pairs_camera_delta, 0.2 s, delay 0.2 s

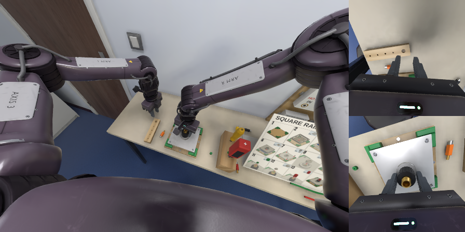R 58 89 629, 0 58 81, -88 -39 28, 46. L -113 -20 672, 0 58 81, 51 -70 50, 30. Base. Camera 634, 0 -58 -81

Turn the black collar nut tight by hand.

R: position x=+0 y=+0 z=+0 rotation rx=-0.1 ry=+0.0 rz=+0.0 grip=-11 | L: position x=+0 y=+0 z=+0 | base forward=+0 left=+0 turn_left=+0.0
